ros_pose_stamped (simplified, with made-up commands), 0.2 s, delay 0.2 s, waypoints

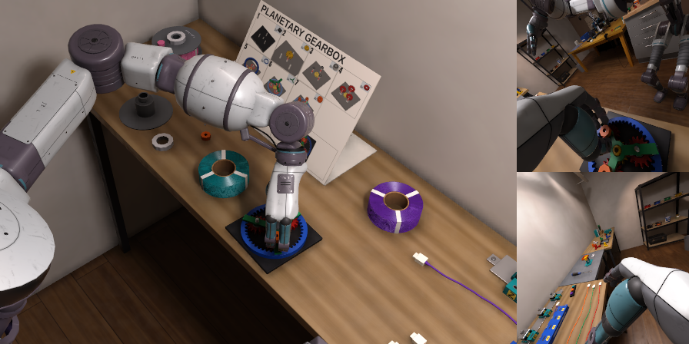R 647 -412 274, 77 14 -62, 17 -99 -2, 119, tips 21 -14 152, 30 130 154, 6 130 155. L 697 141 58, 1 2 -100, 43 90 2, 29, tips 22 -34 152, 34 -84 154, 8 -83 154. Base. Camera 318 -625 1143, 27 63 -72, 92 -39 0
right_pose: {position: {x: 0.6468, y: -0.4123, z: 0.2738}, orientation: {x: -0.897, y: -0.071, z: -0.433, w: 0.044}}
right_gripper: {position: 0.1190}
right_thumb: {thumb_x: 0.0214, thumb_y: -0.0136, thumb_z: 0.1519}
right_index: {index_x: 0.0299, index_y: 0.1296, index_z: 0.1536}
right_middle: {middle_x: 0.0058, middle_y: 0.1302, middle_z: 0.1545}
left_pose: {position: {x: 0.6972, y: 0.1405, z: 0.0583}, orientation: {x: 0.220, y: 0.975, z: 0.009, w: 0.002}}
left_gripper: {position: 0.0286}
left_thumb: {thumb_x: 0.0219, thumb_y: -0.0343, thumb_z: 0.1523}
left_index: {index_x: 0.0338, index_y: -0.0839, index_z: 0.1540}
left_middle: {middle_x: 0.0082, middle_y: -0.0827, middle_z: 0.1542}
base: {forward: 0.0000, left: 0.0000, turn_left: 0.000}

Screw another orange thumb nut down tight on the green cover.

right_pose: {position: {x: 0.6465, y: -0.4124, z: 0.2738}, orientation: {x: -0.898, y: -0.070, z: -0.433, w: 0.044}}
right_thumb: {thumb_x: 0.0212, thumb_y: -0.0135, thumb_z: 0.1519}
right_middle: {middle_x: 0.0057, middle_y: 0.1302, middle_z: 0.1545}
left_pose: {position: {x: 0.6960, y: 0.1414, z: 0.0583}, orientation: {x: -0.147, y: 0.989, z: 0.001, w: 0.005}}
left_gripper: {position: 0.0296}
left_thumb: {thumb_x: 0.0210, thumb_y: -0.0324, thumb_z: 0.1533}
left_index: {index_x: 0.0338, index_y: -0.0829, index_z: 0.1550}
left_middle: {middle_x: 0.0092, middle_y: -0.0840, middle_z: 0.1542}
base: {forward: -0.0004, left: 0.0006, turn_left: 0.000}
